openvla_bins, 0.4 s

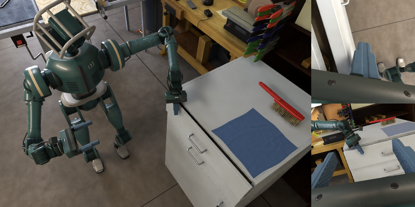R -258 120 932, 89 -39 22, 44 70 -57, 92. L 110 49 1243, 5 88 48, -99 9 -6, 0. Camera 2012, -1 -63 -78

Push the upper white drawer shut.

128 128 128 128 128 128 214 132 126 130 128 128 128 0
